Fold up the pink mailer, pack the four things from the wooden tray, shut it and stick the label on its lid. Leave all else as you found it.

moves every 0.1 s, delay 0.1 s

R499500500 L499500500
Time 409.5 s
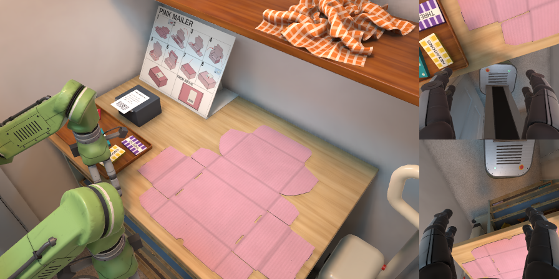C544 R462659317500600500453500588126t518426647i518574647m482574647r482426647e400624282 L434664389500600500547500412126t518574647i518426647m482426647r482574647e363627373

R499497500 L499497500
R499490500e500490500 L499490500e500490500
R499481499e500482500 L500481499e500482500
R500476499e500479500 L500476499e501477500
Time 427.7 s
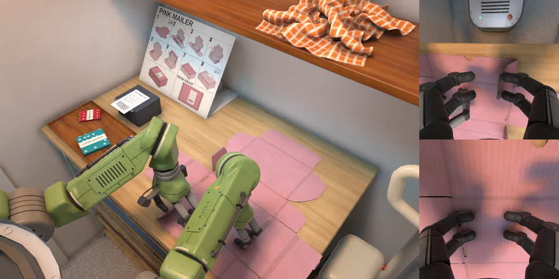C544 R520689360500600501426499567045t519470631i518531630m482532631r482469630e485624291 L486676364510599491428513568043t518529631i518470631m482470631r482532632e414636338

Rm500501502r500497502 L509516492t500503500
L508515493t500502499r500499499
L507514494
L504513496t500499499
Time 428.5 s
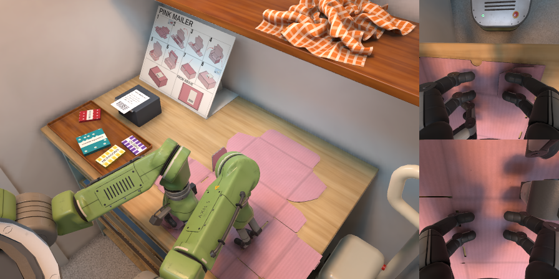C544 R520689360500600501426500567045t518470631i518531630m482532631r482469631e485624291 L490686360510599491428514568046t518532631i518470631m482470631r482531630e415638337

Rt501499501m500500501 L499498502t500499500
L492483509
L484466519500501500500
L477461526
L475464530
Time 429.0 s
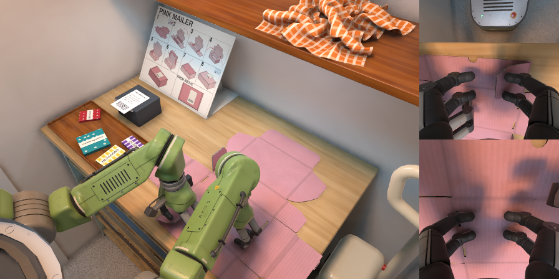C544 R520689360500600501426499567045t519470631i518531630m482532631r482469630e485624291 L486676365511599491428514568045t518531631i518470631m482470631r482531631e413635338

Rr500498502 L476473536
Rt500498502i500509505 L478482542
L481492548
Rm500500501 L485500551
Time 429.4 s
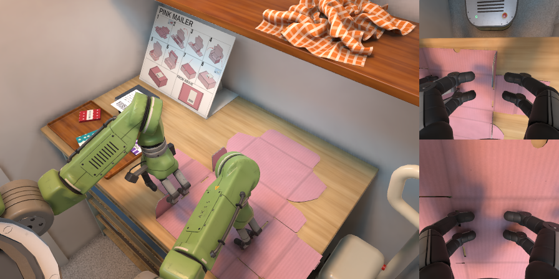C544 R520689360500600501426499567045t519470631i518531630m482531631r482469631e485624291 L475666381511599490428515568045t518531631i518470631m482470631r482531631e413630343

Rt499498502 L488510550501502501500
L490518549501505500500
L492525547501507500500
L493529544502507499500
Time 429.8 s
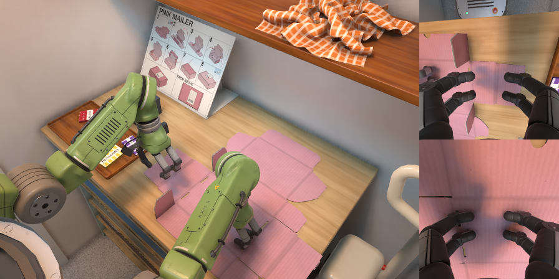C544 R520689360500600501426499567045t518470631i518531631m482531631r482468631e485624291 L470671402510599489432515572045t518531631i518470631m482470631r482531631e417630354

L494531539502507499500
Rr500499502 L495530532502506499500
L498527519
Rt500498502 L500522506502501500500
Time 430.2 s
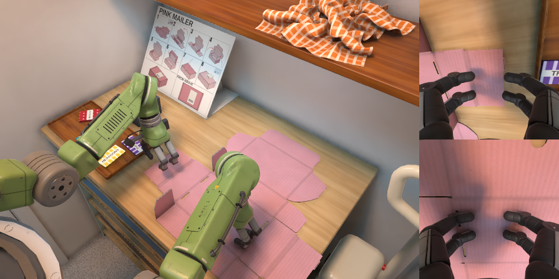C544 R520689360500600501426500567045t518469631i518531631m482531631r482468631e485624291 L468684417510599489439515578045t518531631i518470631m482470631r482531631e419631361

Ri500509504 L501513499
Rt501498501 L503505497
L504501496
L505500495501500499500
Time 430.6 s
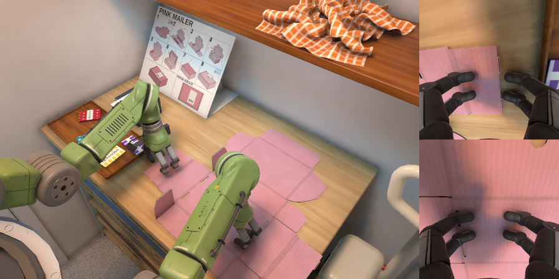C544 R520689360500600501426500567045t519469631i518531631m482531631r482468631e485624291 L468688417510599491439513578045t518531631i518470631m482470631r482531631e419632360

L504499497504499496500
Ri500510504 L503497499506497493500
Rr500500501 L504495501503487495500r500497499
L506494503498478499500
